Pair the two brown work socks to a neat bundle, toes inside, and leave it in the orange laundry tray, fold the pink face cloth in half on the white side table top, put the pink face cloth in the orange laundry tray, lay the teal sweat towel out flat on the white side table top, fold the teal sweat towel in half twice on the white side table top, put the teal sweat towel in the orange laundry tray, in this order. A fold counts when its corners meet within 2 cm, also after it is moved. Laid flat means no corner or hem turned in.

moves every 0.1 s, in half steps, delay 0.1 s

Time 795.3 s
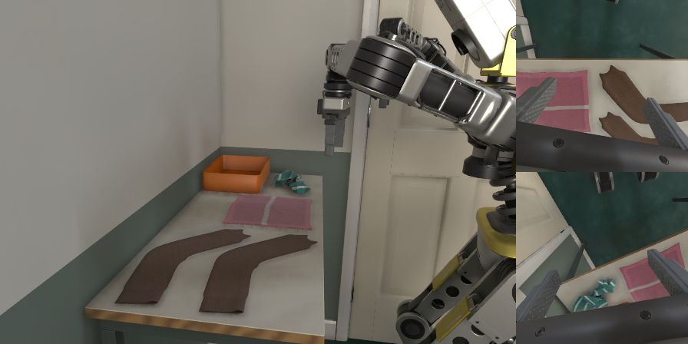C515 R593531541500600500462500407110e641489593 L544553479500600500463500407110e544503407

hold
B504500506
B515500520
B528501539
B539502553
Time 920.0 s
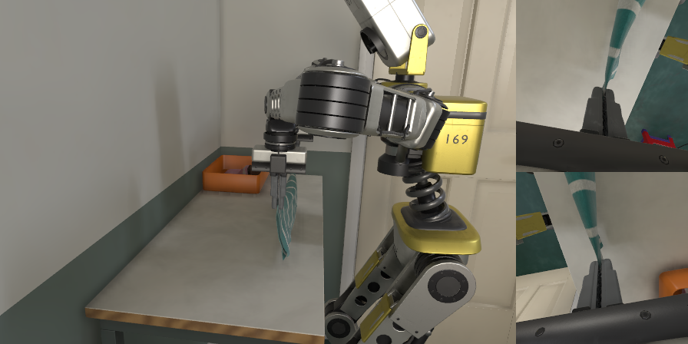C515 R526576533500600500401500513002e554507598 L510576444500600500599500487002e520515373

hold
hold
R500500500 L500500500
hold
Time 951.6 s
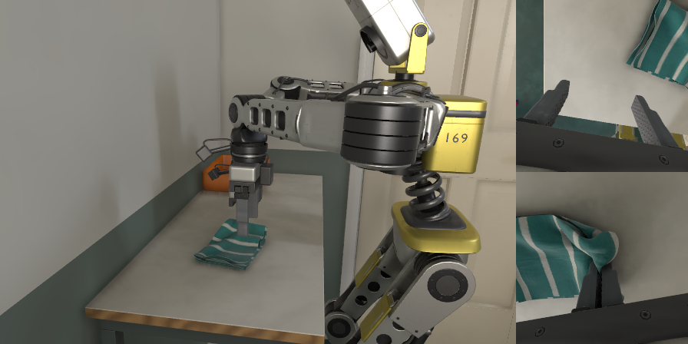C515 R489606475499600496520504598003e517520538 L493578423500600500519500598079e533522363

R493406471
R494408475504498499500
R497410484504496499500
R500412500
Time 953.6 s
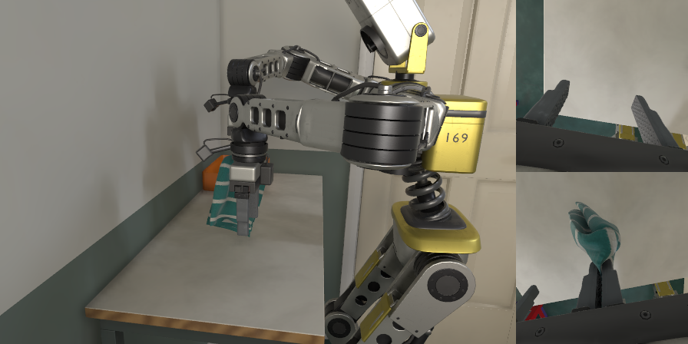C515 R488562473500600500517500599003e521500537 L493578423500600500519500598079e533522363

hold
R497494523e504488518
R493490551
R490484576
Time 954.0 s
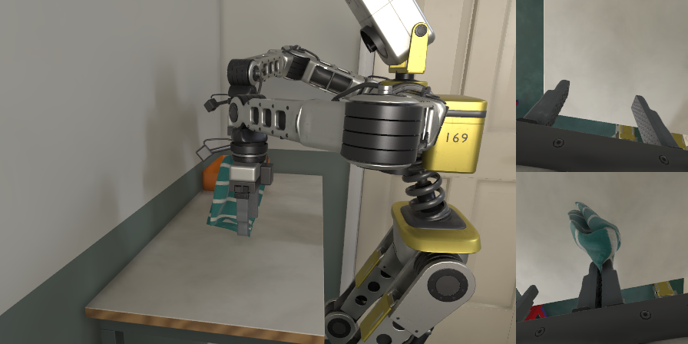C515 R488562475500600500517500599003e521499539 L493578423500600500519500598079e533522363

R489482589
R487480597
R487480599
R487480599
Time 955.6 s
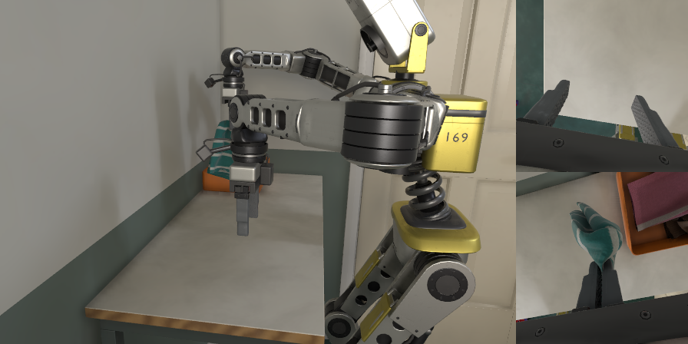C515 R478552554500600500517500599003e543501588 L493578423500600500519500598079e533521363

R486498595
R489498580
R492498563
R496498536
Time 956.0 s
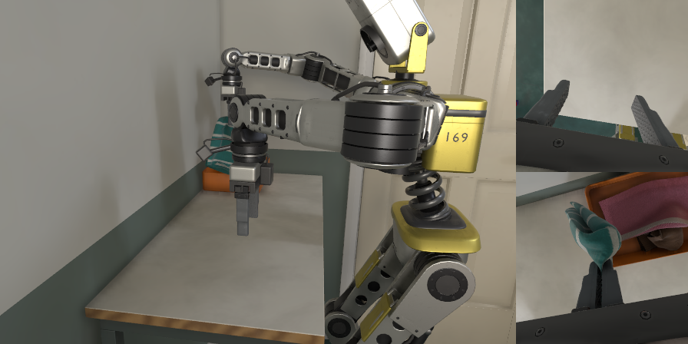C515 R475551575500600500517500599003e545503591 L493578423500600500519500598079e533521363

hold
hold
hold
hold
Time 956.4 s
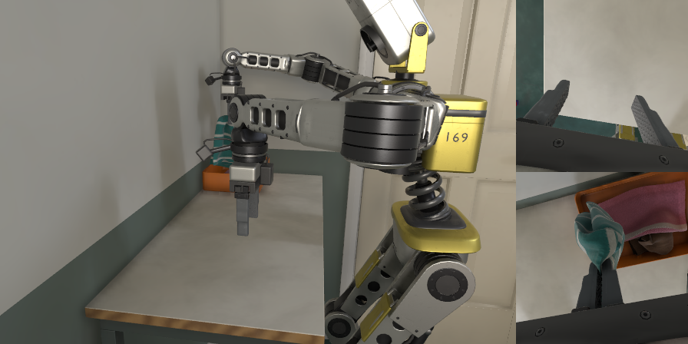C515 R474551582500600500517500599003e546504591 L493578423500600500519500598079e533521363

hold
R500498498
hold
hold
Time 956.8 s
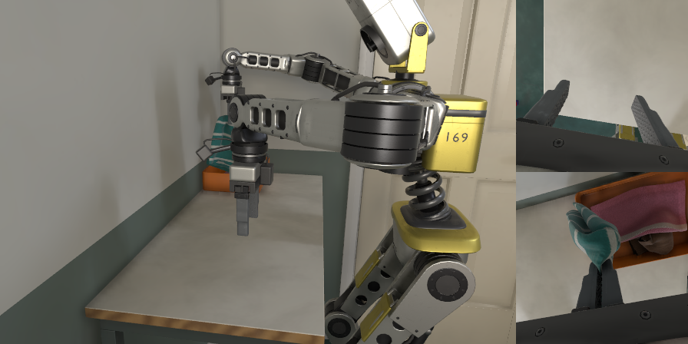C515 R474551581500600500517500599003e546504591 L493578423500600500519500598079e533521363

hold
hold
hold
hold
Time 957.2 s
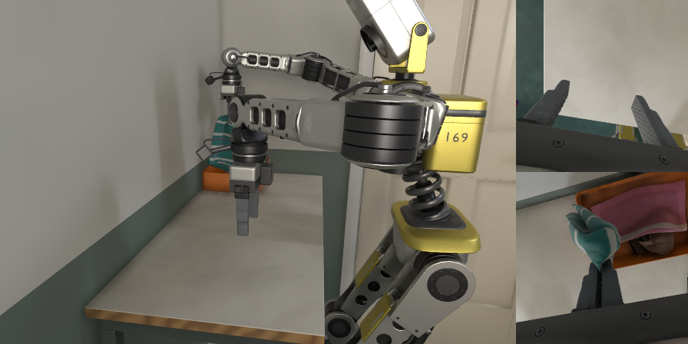C515 R474551581500600500517500599003e545504591 L493578423500600500519500598079e533521363

hold
hold
hold
hold
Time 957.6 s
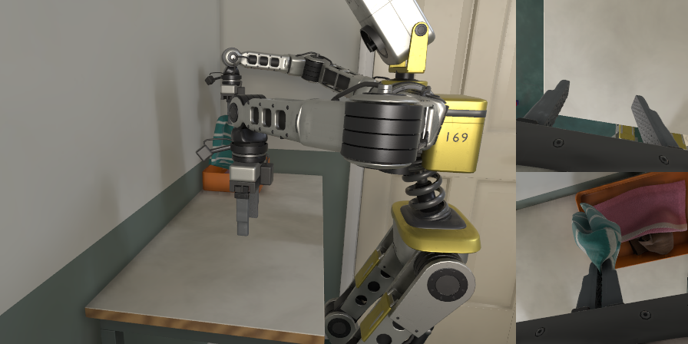C515 R474551581500600500517500599003e545504591 L493578423500600500519500598079e533521363

hold
hold
hold
hold
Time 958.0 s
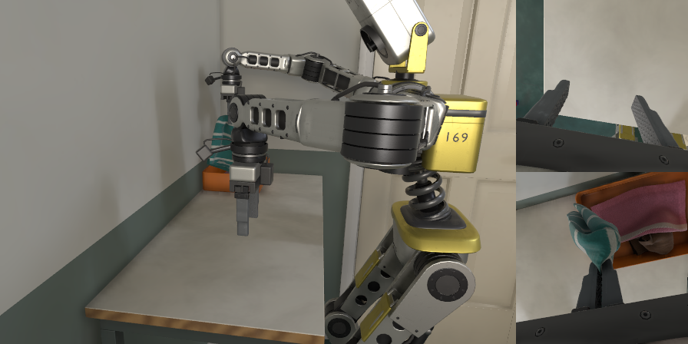C515 R474551581500600500517500599003e545504591 L493578423500600500519500598079e533521363

hold
hold
hold
hold
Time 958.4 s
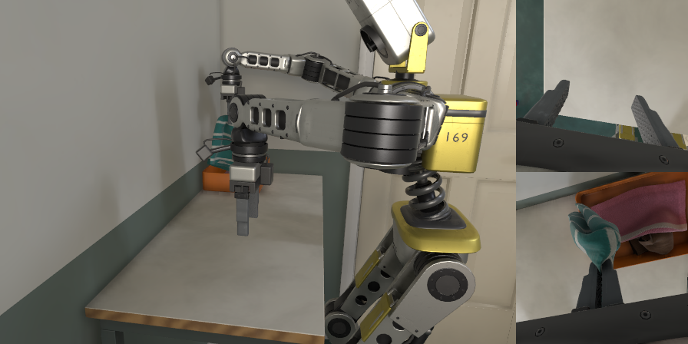C515 R474551581500600500517500599003e545504591 L493578423500600500519500598079e533521363

hold
hold
hold
hold
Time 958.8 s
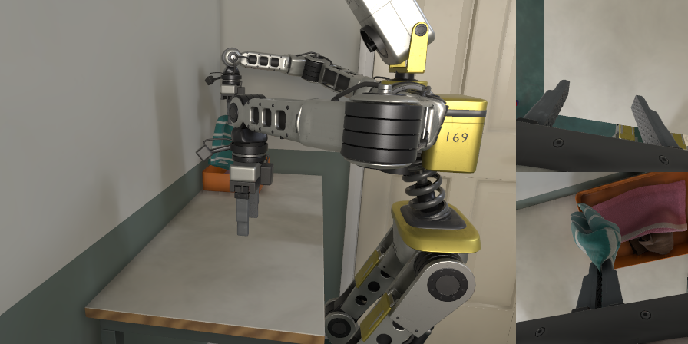C515 R474551581500600500517500599003e545504591 L493578423500600500519500598079e533521363

hold
hold
hold
R507514515
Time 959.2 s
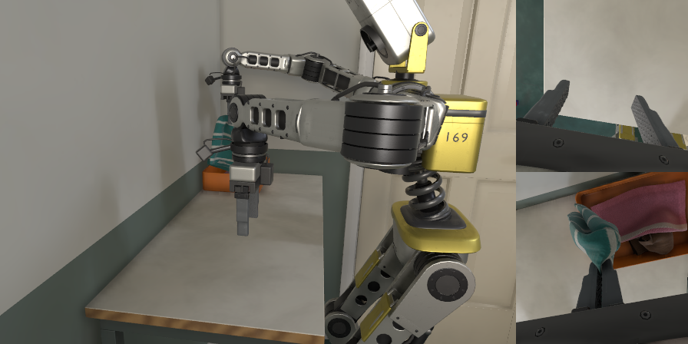C515 R474551581500600500517500599003e545504591 L493578423500600500519500598079e533521363

R515532529
R518556535
R515572531
R510584528
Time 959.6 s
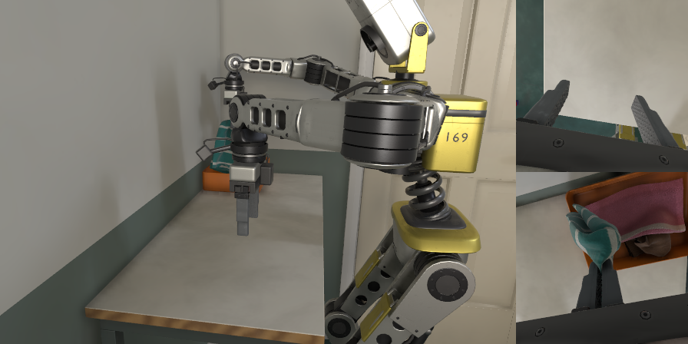C515 R477557586500600500517500599003e548507595 L493578423500600500519500598079e533521363

R509586531
R507582541e507528511
R508576556
R511570567
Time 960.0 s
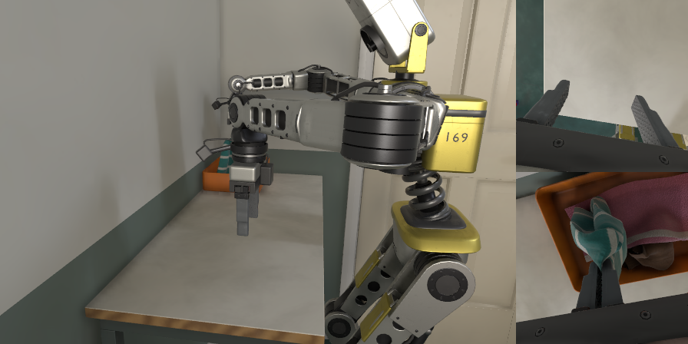C515 R479573592500600500517500599003e551514598 L493578423500600500519500598079e533521363

R514568573
R513566575
R512564573
R511560567
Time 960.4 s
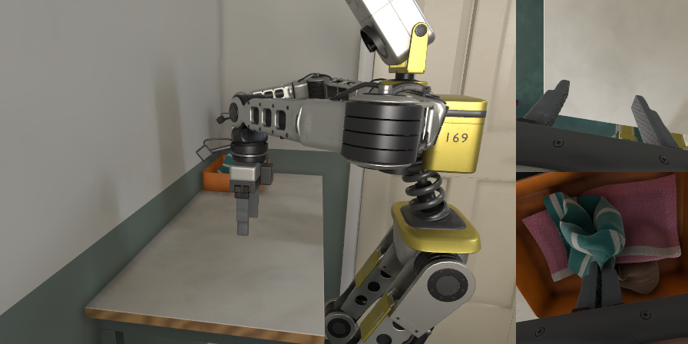C515 R482590608500600500517500599003e552521600 L493578423500600500519500598079e533522363

R509554557
R507544541
R504530526
R501516514
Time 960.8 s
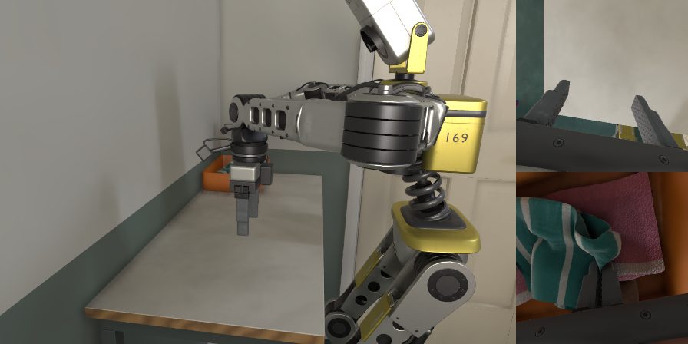C515 R484601620500600500517500599003e550528599 L493578423500600500519500598079e533522363

hold
hold
hold
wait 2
R503502503500500500510
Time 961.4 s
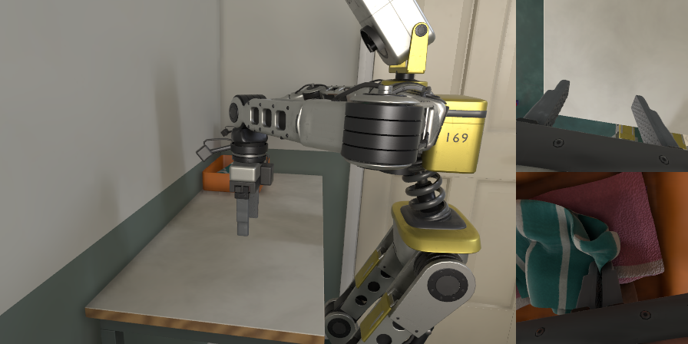C515 R484603622500600500517500599004e549529598 L493578423500600500519500598079e533522363

R502502510500500500531
R503500512
R503494512500500500513
R503480514
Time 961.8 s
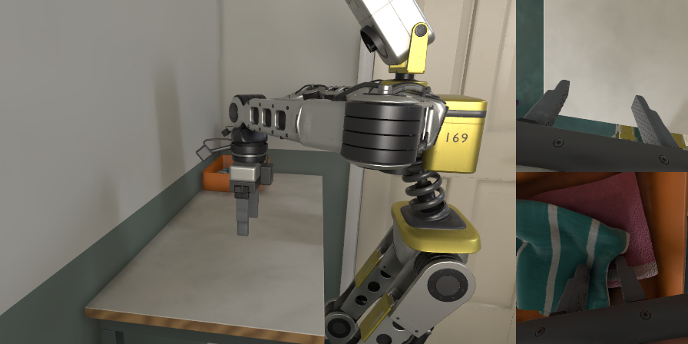C515 R484603624500600500517500599047e549529598 L493578423500600500519500598079e533522363

R500464510502500500505
R502446498
R502436481500500500506
R501440457
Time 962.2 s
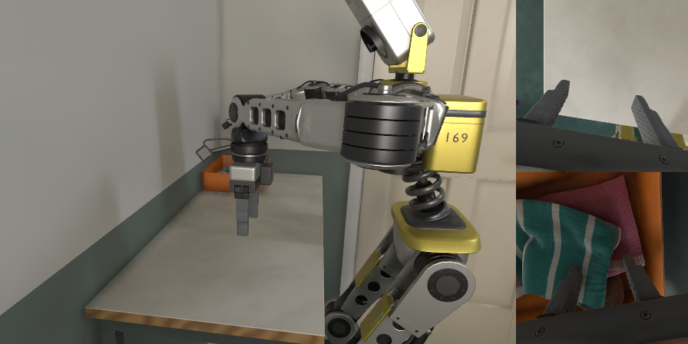C515 R485594624500600501517500599059e551526599 L493578423500600500519500598079e533522363

R499454431500500498509
R499466414e513468505
R499472406500500500508
R501474403
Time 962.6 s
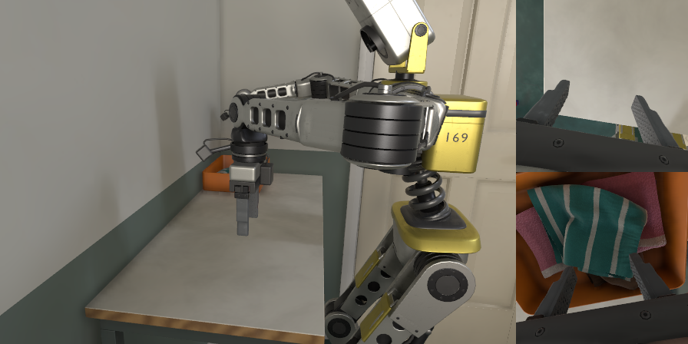C515 R484585609500600501517499599076e555519601 L493578423500600500519500598079e533521363

R500476408498500500504
R499480420
R501484438
R500490465
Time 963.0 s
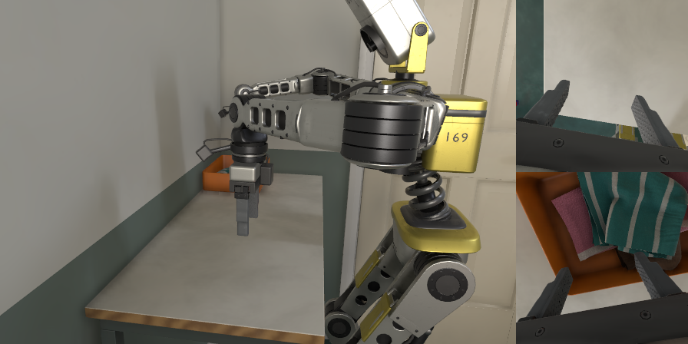C515 R484580591500600500517500599080e556516601 L493578423500600500519500598079e533521363

hold
hold
hold
hold
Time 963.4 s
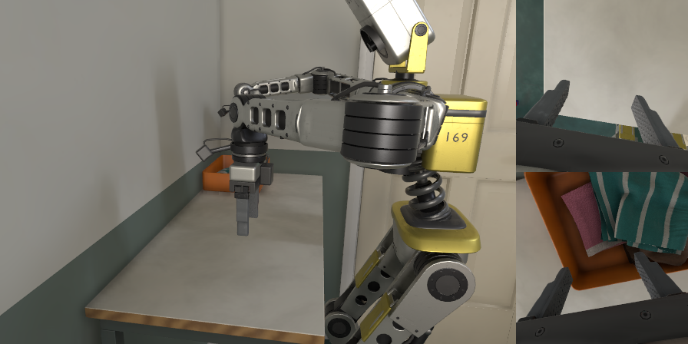C515 R484579589500600500517500599080e555515601 L493578423500600500519500598079e533521363

R481518488501498506470
R464536475503498512460
R454544469503496514460
R457540471503496512481
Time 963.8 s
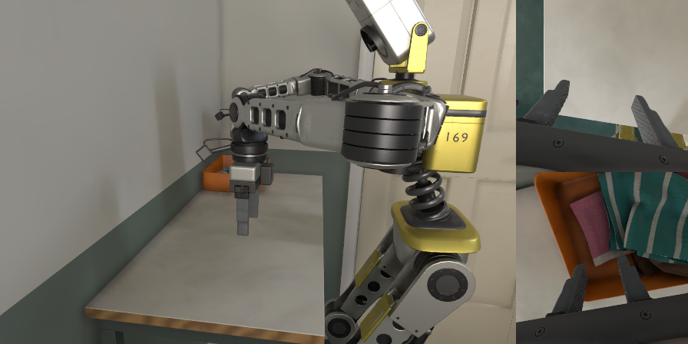C515 R479584585494600501516500599028e553516600 L493578423500600500519500598079e533521363

R473524481502498508500
hold
R500500500
hold
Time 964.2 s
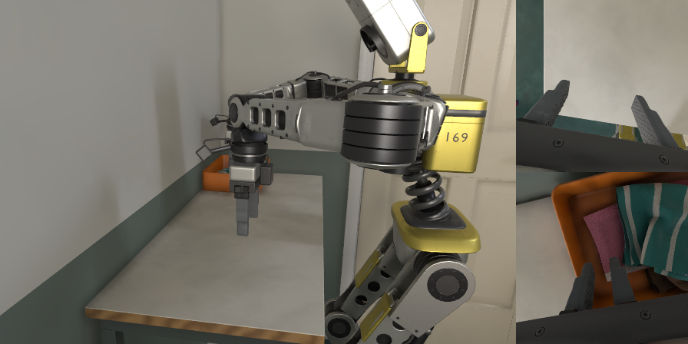C515 R475588582490599502514500599020e549518597 L493578423500600500519500598079e533521363

hold
hold
R500500502
hold
R500500502
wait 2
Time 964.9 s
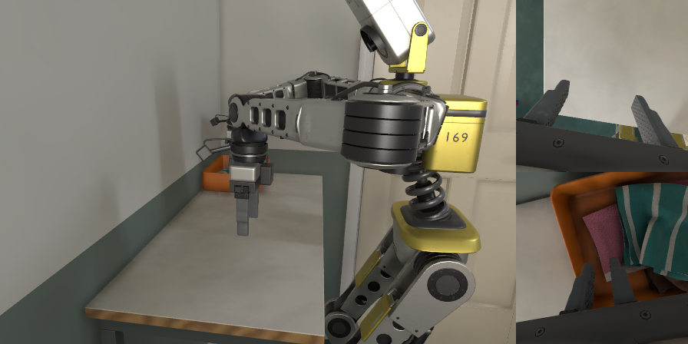C515 R475588582490599502514500599020e549518598 L493578423500600500519500598079e533521363

hold
R502538526500500500493
R503570551
R507570558
R507544548
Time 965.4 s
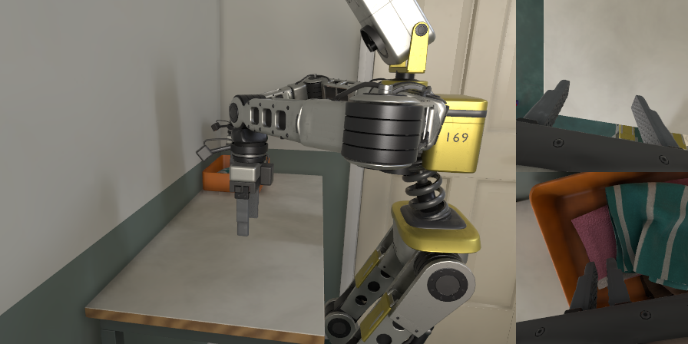C515 R475596588490600502514500599013e549522598 L493578423500600500519500598079e533521363

R504528528
R502524510
R500522500
R500520498e495502497
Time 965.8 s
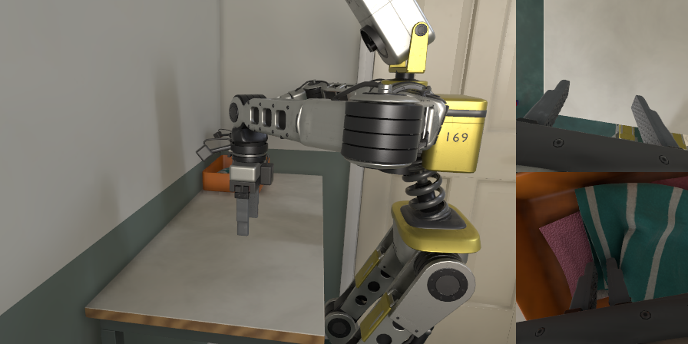C515 R476603594490599502514500599013e550526599 L493578423500600500519500598079e533521363

hold
R498502500
hold
R500502500500500500496
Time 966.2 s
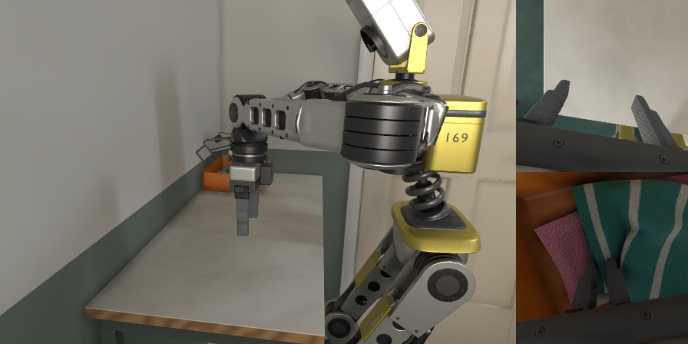C515 R476606594490599502514500599013e549526598 L493578423500600500519500598079e533522363

hold
hold
hold
R500500500500500500497
hold
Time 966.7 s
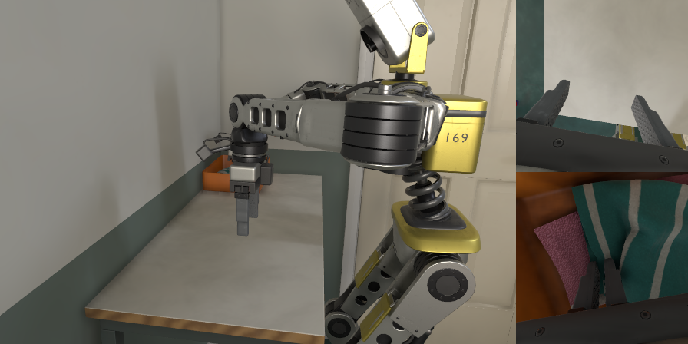C515 R476606594490599502514499599009e549526598 L493578423500600500519500598079e533522363

R500500500500500500506
hold
R500500500500500500495
hold
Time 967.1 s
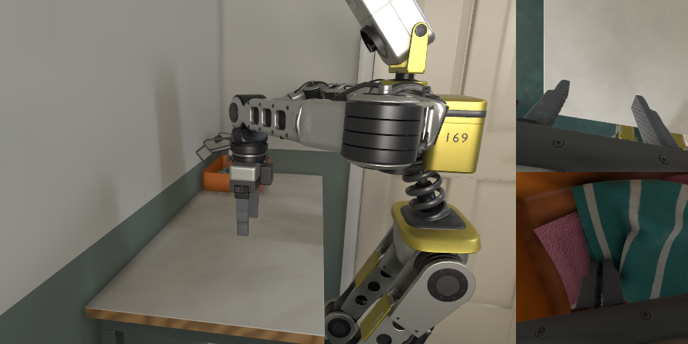C515 R476606594490599502514499599005e549526598 L493578423500600500519500598079e533522363

hold
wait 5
R500504498
R500506498
R499506496
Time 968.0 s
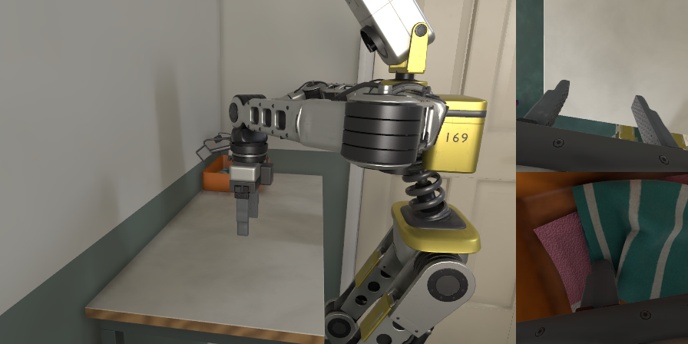C515 R476606594490599502514499599000e549526598 L493578423500600500519500598079e533522363

R501504494
R500502490
R500502490
R500502490
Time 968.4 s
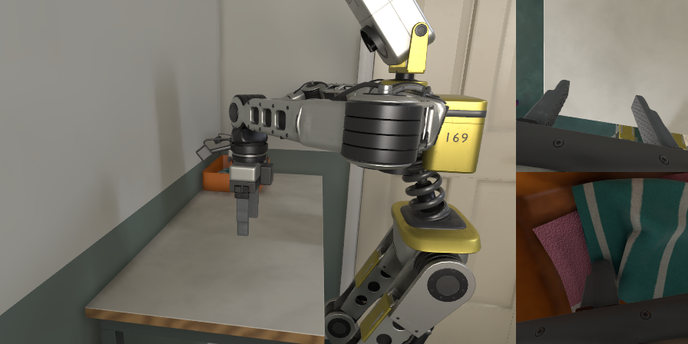C515 R476607593490599502514499599000e549527598 L493578423500600500519500598079e533522363

R500498492
R499482494
R499466494498500500516
R497450484
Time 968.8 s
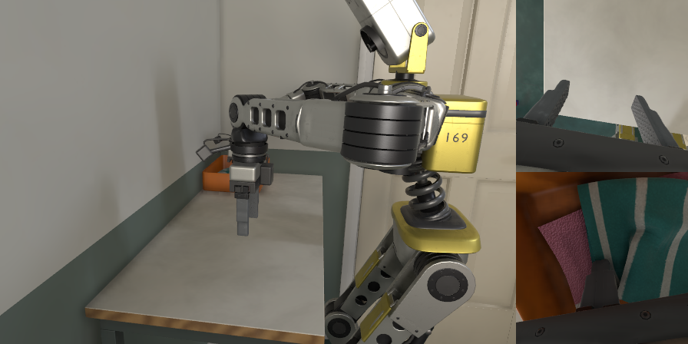C515 R476606591490599502514499599000e549526598 L493578423500600500519500598079e533522363

R498442474500500500528
R496434462
R495434460
R496458472
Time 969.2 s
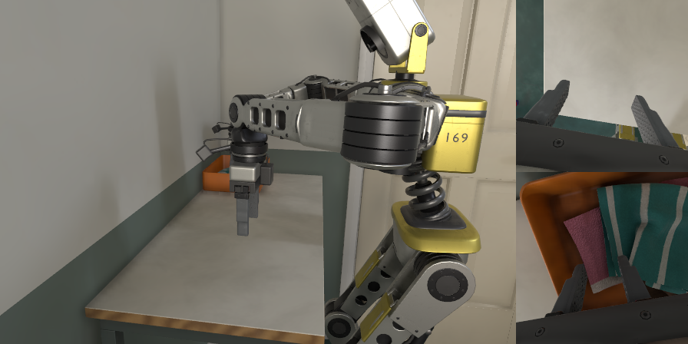C515 R475594586490599502514500599040e550521598 L493578423500600500519500598079e533522363

R500486490
hold
hold
R498498500500500500528
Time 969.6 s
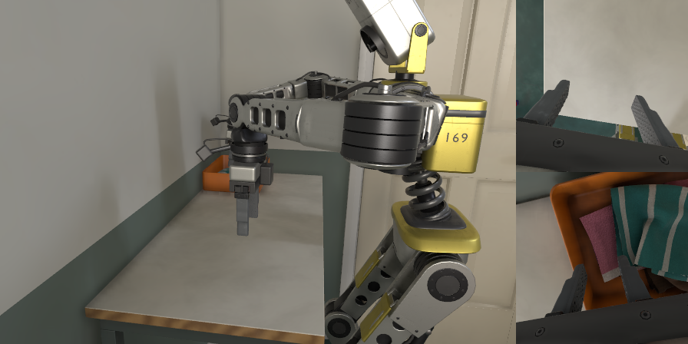C515 R475588582490599502514500599040e549518598 L493578423500600500519500598079e533522363

R498494502500500500540
R500492502500500500540
R500492502500500500517
hold
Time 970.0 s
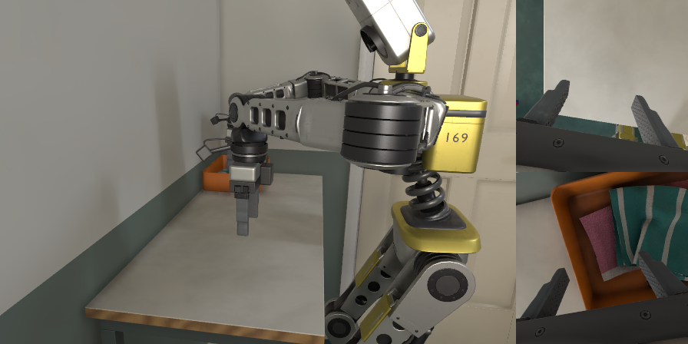C515 R475587583490599502514500599089e549518598 L493578423500600500519500598079e533522363

hold
hold
R507468486
R513440468e511466502
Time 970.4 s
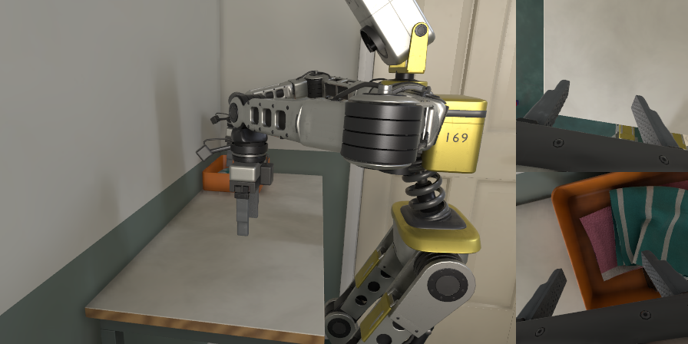C515 R475586583490599502514500599096e549518598 L493578423500600500519500598079e533522363

R519434449
R521450436
R521460430
R522466432
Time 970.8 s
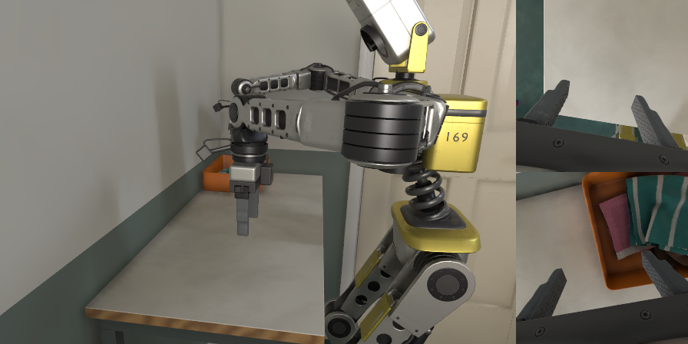C515 R479574571490599502514500599096e551512598 L493578423500600500519500598079e533521363

R512478454
hold
R500500500
hold
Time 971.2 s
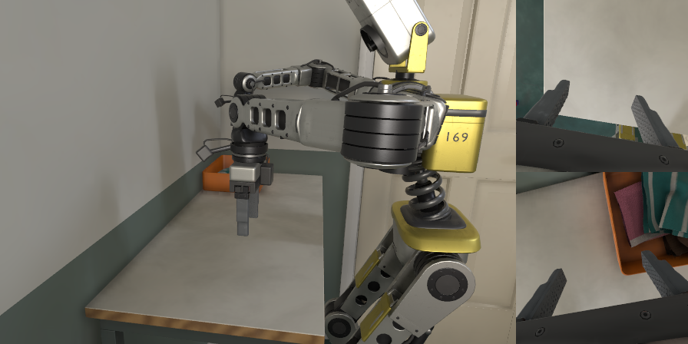C515 R481570563490599502514500599096e550509596 L493578423500600500519500598079e533521363

hold
hold
hold
hold
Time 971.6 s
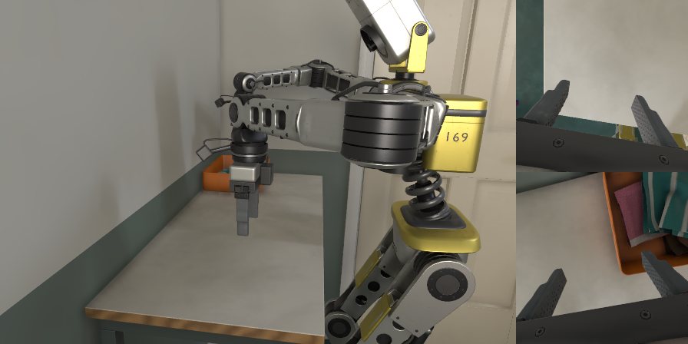C515 R481570563490599502514500599096e550509597 L493578423500600500519500598079e533521363

hold
hold
hold
hold
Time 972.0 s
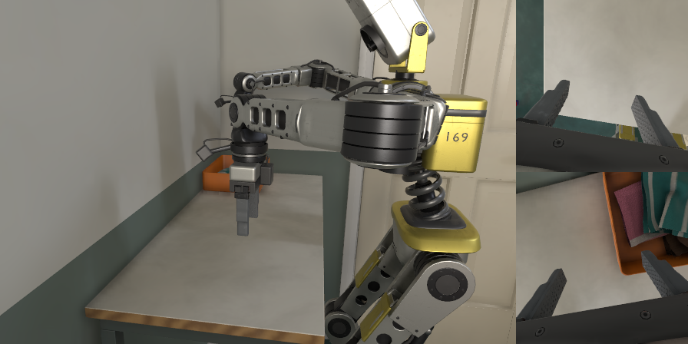C515 R481570564490599502514500599096e550509597 L493578423500600500519500598079e533521363

done
